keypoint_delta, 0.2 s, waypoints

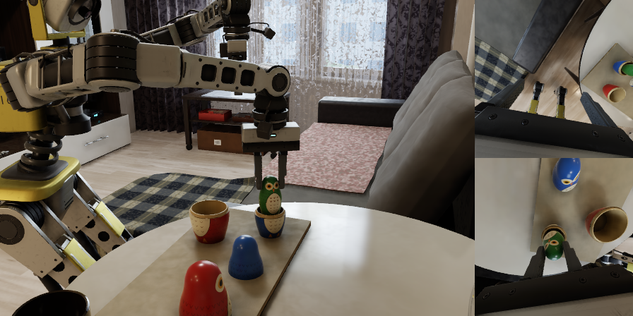R 58 329 826, 0 100 0, -100 0 -4, 34. L -2 180 1138, 0 100 0, -1 0 -100, 110. Base. Camera 458, -1 31 95, 100 3 0

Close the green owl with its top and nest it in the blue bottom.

R499537501466500499535500501 L500500500 B500500500
